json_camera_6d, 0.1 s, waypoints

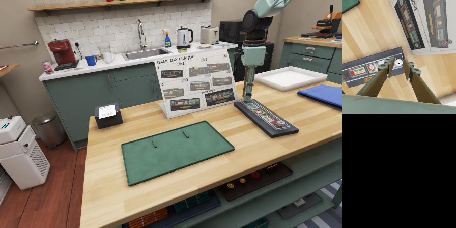R 389 -100 900, 9 86 50, 23 -51 83, 35. Camera 464, -9 -86 -50
{"arm": {"position": [0.389, -0.100, 0.900], "rotation": [-0.970, -0.041, 0.238, 0.225, -0.505, 0.833], "gripper": 0.035}}

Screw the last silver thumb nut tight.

{"arm": {"position": [0.389, -0.100, 0.899], "rotation": [-0.989, 0.134, -0.062, -0.120, -0.488, 0.864], "gripper": 0.035}}
